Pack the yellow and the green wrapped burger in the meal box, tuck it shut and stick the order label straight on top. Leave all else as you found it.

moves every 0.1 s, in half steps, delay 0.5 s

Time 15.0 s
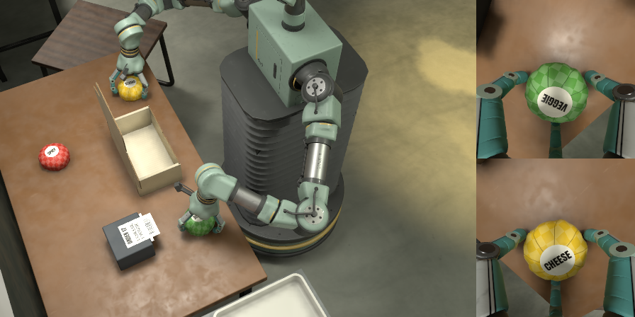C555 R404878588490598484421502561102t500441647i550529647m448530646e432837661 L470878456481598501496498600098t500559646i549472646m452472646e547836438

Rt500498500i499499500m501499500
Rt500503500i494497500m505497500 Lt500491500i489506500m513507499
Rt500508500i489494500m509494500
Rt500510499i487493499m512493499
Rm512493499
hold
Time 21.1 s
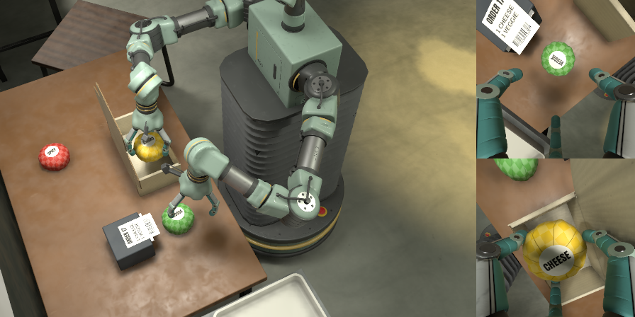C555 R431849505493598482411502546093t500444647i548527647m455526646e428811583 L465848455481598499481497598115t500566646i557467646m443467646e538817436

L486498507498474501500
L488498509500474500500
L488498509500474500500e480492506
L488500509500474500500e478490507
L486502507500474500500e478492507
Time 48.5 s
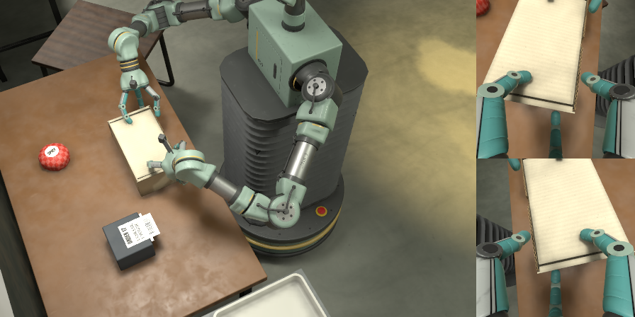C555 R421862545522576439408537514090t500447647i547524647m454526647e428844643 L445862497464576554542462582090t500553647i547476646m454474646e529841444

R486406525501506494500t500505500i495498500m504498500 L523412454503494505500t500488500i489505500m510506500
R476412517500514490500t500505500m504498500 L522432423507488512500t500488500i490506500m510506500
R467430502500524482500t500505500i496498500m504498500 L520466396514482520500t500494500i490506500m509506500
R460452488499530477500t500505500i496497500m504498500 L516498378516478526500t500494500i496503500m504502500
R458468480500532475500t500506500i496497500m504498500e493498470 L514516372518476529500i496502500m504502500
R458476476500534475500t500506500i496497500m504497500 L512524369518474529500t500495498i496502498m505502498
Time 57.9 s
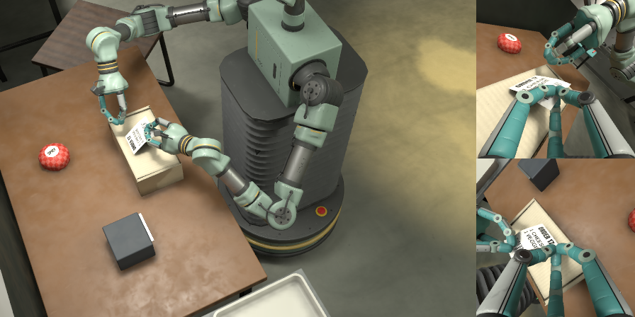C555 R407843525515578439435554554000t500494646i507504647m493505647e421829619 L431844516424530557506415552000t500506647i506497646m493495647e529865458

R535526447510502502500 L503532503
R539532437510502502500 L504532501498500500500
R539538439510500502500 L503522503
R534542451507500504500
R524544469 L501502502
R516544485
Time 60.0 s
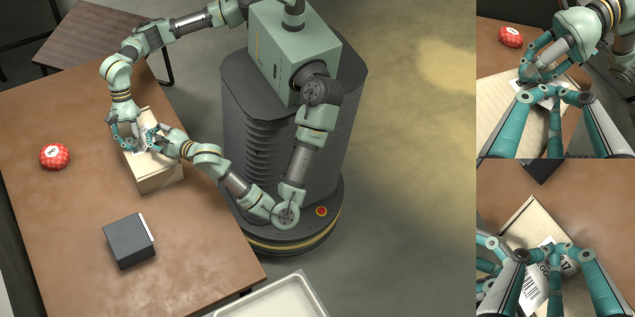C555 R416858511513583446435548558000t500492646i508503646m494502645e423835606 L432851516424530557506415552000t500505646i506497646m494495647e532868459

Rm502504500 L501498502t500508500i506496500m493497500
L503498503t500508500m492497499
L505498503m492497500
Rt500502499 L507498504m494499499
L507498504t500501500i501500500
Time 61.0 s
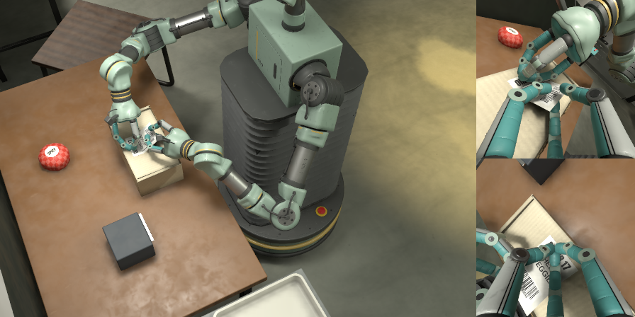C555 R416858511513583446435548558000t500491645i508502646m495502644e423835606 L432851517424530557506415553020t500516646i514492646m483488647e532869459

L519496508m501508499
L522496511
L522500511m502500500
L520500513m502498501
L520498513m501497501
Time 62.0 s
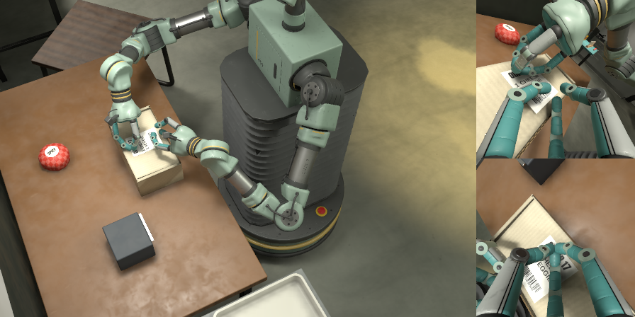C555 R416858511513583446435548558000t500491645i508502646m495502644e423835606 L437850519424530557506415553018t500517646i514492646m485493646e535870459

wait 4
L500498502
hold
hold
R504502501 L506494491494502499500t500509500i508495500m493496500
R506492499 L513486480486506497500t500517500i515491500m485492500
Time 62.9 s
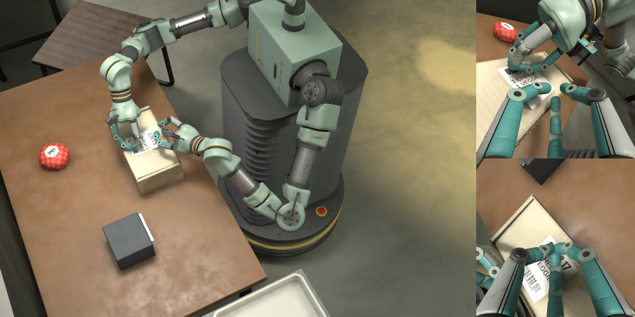C555 R416858511513583446435548558000t500491645i508502646m495502644e423835606 L439850520424530557506415553018t500517646i514492646m485491647e536870459

R510480492 L521478462474512496500t500523500i521488500m479488500
R514472485 L528468449466516494500t500518500
R518490477 L537462437461520493500t500510500
R518516477 L542456428459520492500
R512526484t500496501i496500501m497503502e510524482 L547452412460520495500
R505514495 L549448396466516496500
R498494510 L549444386474512498500
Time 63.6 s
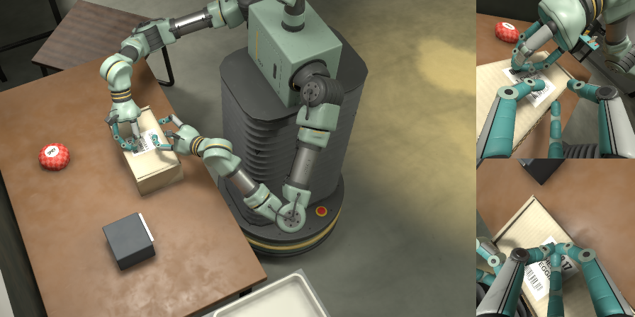C555 R416857510513583446435548559000t500491645i507503646m494505645e423835606 L440849517426535557506418558049t500533647i528484646m472484647e536865455

R491478522 L548444382480508499500e561434467
R479476544 L546446383484506500500
R472482559t500496500m497504501 L544448393487506503500
R473506562t500502498i491495494m504499496 L535456414489504502500
R478526548t500510494i484491488m513492490 L527466438491502502500
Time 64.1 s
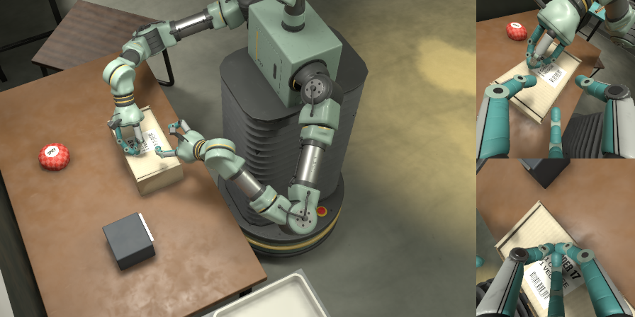C555 R419857507513583446435548558002t500489646i507503648m495505645e424835602 L449841501435553554512437577070t500543647i537479646m463479647e541844441

R487528528t500515492i481489484m518489486 L515480464
R496512516t500510495i486493490m513492491
R513490513t500503499i494498497m503500499
R528476519t500499500i499501500m497503502
R540490524i499501500
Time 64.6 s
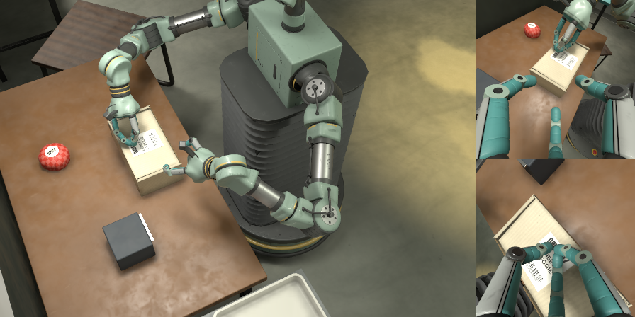C555 R415855514513583446435548559004t500486646i503502646m491509647e423834609 L458831477437559551517447583070t500543647i537479646m463479647e554832436

R544512523e508528518
R533524518
R521514509t500503499i496498497m503497498
R514492495t500505498i494498496m501498499
R515474481t500501500i498501499m496501503
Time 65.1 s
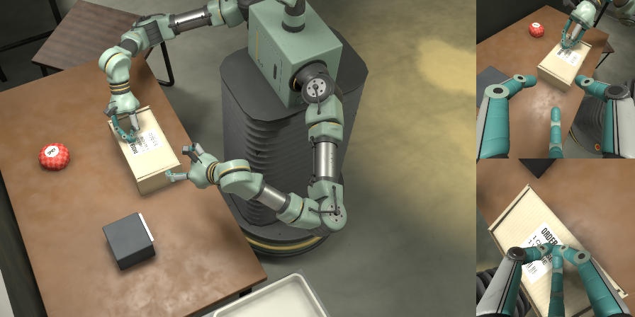C555 R415857518513583446435548558001t500487645i502499645m493508644e422835614 L460829472437560549517448584070t500543647i537479646m463479647e556829435

R517488471 L501498502
R518512469m498500501
R515524479i499499499
R509512490t500507497i492495495m507496496
R509492488t500508496i491495494m506497497
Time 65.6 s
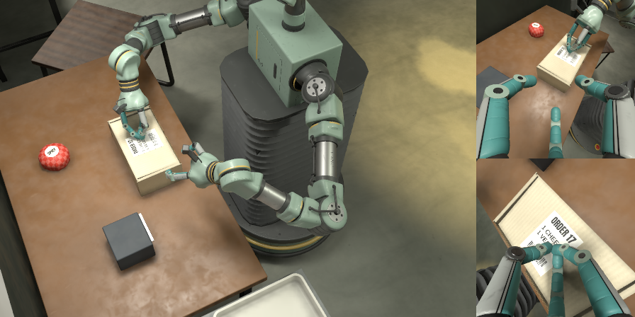C555 R421858521512583446435548558001t500486645i503499645m495507642e423838616 L460829472437560549517449584070t500543647i537479646m463479647e557829435

R512476476t500501499i499500499m497502502
R518488469
R518510469
R515522481t500501500
R510514492
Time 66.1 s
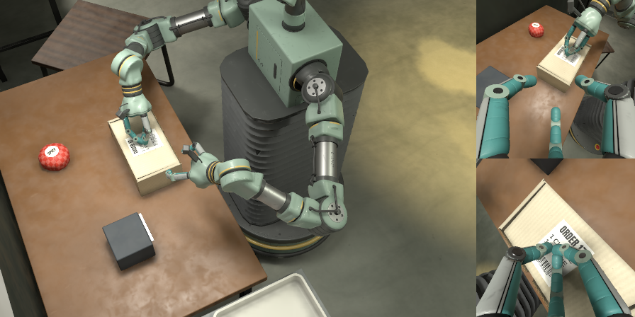C555 R424858516513583446435548559001t500487645i503499645m494507643e424838612 L460829472437560549517449584070t500543647i537479646m463479647e557829435

R517492506
R529478515
R540490522e502512511
R543514527t500504498i495497497m502498499
R532524522t500510495i488493492m510494493
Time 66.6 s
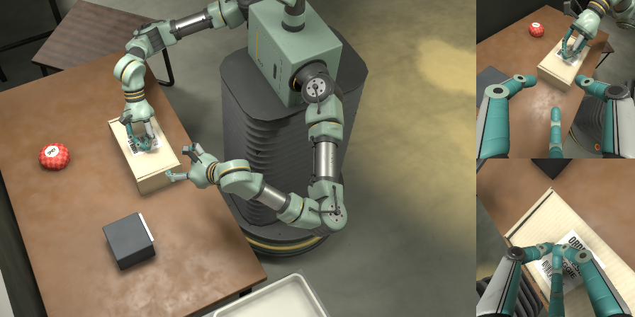C555 R426858510513583446435548558002t500486645i503499645m493507643e424838606 L460829472437560549517448584070t500543647i537479646m463479647e557829435

R517512516t500511495i488492492m511493493
R500488516t500503499i496498498m499500501
R493472523t500500499i499501500m494502504
R484486531t500500499
R484510533
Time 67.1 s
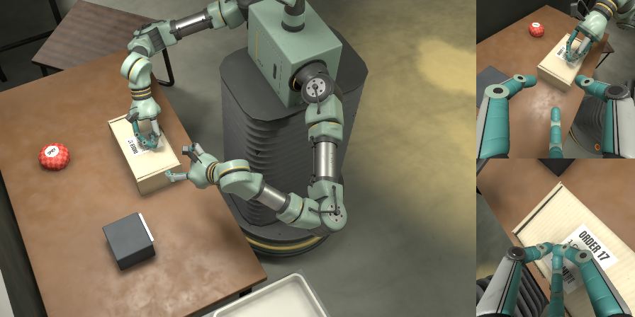C555 R432857513513583446435548559003t500487645i503500645m491509645e424839608 L460829472437560549517448584070t500543647i537479646m463479647e557829435

R490524526t500501500
R494512517t500504499i496497497m504497498
R492490519t500505498i494497496m504500499
R488472526t500502499i498500499m499504502
R484486533
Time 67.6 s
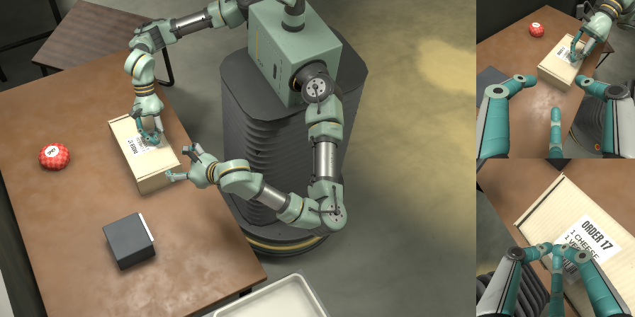C555 R433856517513583446435548559003t500486645i503499645m491509645e424839611 L460829472437560549517448584070t500543647i537479646m463479647e557829435

R485512536t500501500
R490524526
R494512515
R496488509
R495466511i498500499e494484499
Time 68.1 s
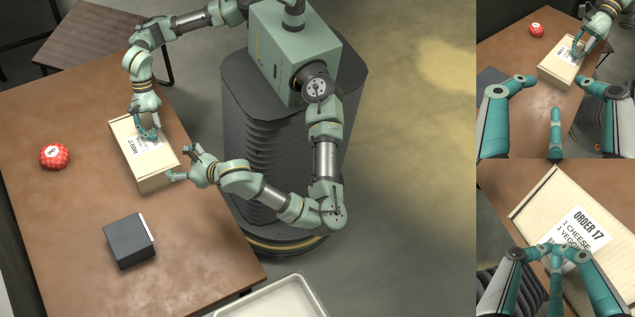C555 R430857521513583446435548559002t500487645i503499645m492506644e424840616 L460829472437560549517448584070t500543647i537479646m463479647e557829435

R488444526t500502499e490468508
R483432537t500504498i495497497m503499498e489464520
R486446534t500510495i488493492m511494493
R493468521t500505498i495497497m504498498
Rt500501500i500499500m499501501
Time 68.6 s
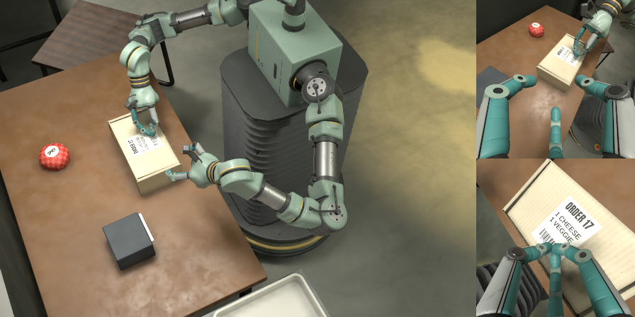C555 R428858526513583446435548558002t500486646i504499645m493504643e424840621 L460829472437560549517449584070t500543647i537479646m463479647e557829435

Rt500499500
Rt500500499i499499499
Rt500501499
Rm501499500
Rt500502500
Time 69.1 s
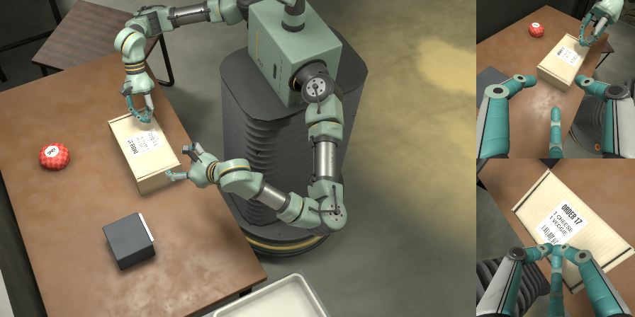C555 R425848531513583446435548558000t500488645i503499645m493506644e422834623 L460829472437560549517449584070t500543647i537479646m463479647e557829435

L501496504
hold
hold
Rt500502499m502499499
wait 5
Rm502499499
hold
Rm503499499
hold
Rt500502499
Rm502499500
hold
Rm503498499
hold
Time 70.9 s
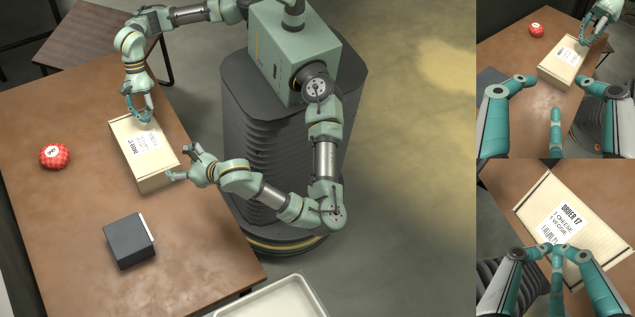C555 R425848531513583446435548558002t500487646i504500645m493508645e422834623 L460829472437560549517448584070t500543647i537479646m463479647e557829435

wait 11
Ri497499499
hold
hold
hold
hold
hold
hold
hold
hold
hold
R497484514t500501500i500500499m501499500
R492468527t500495501i508505501m495503501
R484450550495500503500t500489501i517510501m488507501
R477440573488498506500t500488501i518511502m486507501
R470442594479496510500i513508501
R464450609473494512500t500497500i506505500m495502500
R460460618470492515500m498500500e534526625
R460464620467492517500i500501500m499499500
R461466614467492519500
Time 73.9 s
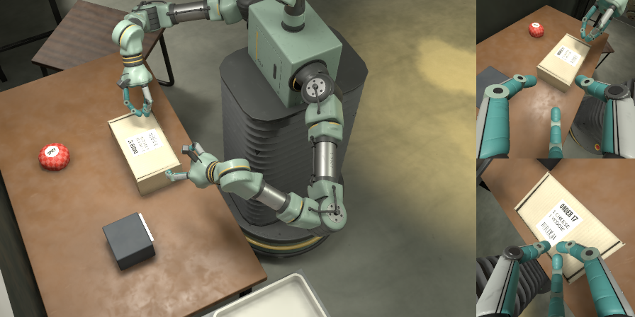C555 R424843535512583445434548558020t500479646i514506646m486512646e421831626 L460829472437560549517448584070t500543647i537479646m463479647e557829435

R465470605469492517500
R472474586476494513500
R481482563482496508500i499501500m499499500
R490488535488498506500
R496494516
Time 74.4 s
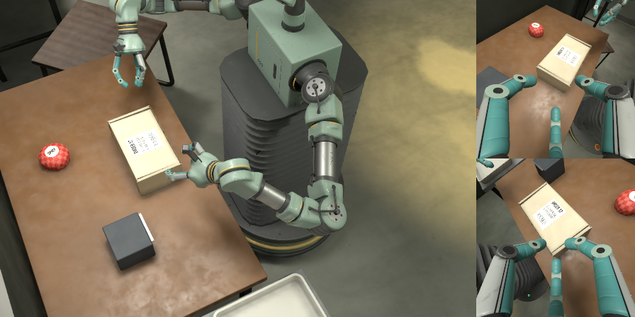C555 R415834557508571430427552545036t500474647i523512647m479514647e426833650 L460829473437560549517449584070t500543647i537479646m463479647e557829435

hold
hold
hold
hold
hold
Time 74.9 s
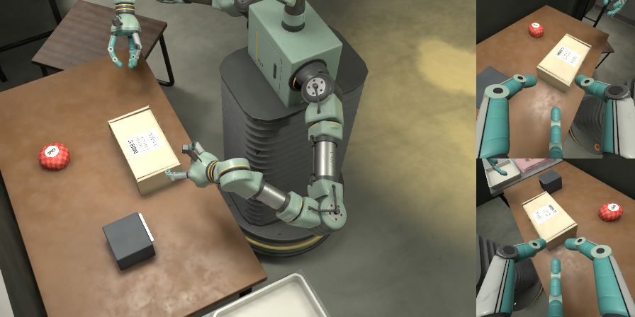C555 R410829572505560420421552534035t500474647i522513647m478513647e435836667 L460829473437560549517449584070t500543647i537479646m463479647e557829435

L504498501
hold
hold
hold
L502498500
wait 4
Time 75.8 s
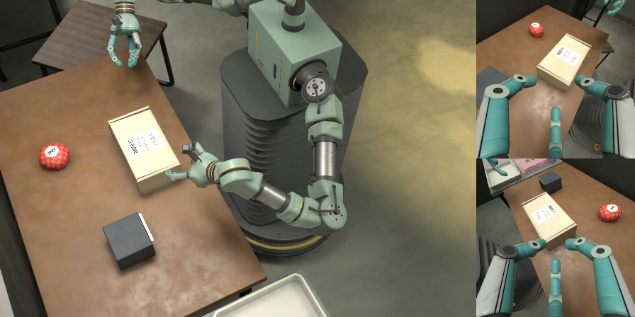C555 R410829572505560420421551534035t500474647i522513647m478513647e435836668 L460829473437560549517449584070t500543647i537479646m463479647e557829435

hold
hold
hold
hold
hold
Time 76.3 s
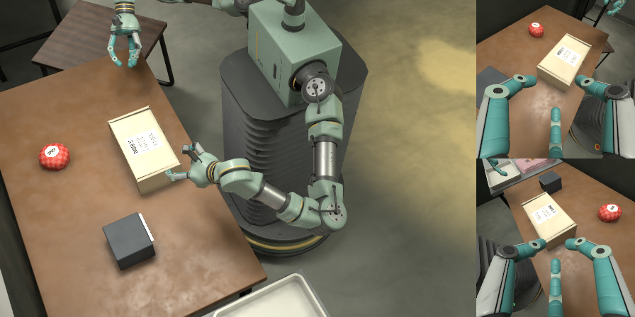C555 R410829572505560420421551534035t500474647i522513647m478513647e435836668 L460829473437560549517449584070t500543647i537479646m463479647e557829435

done
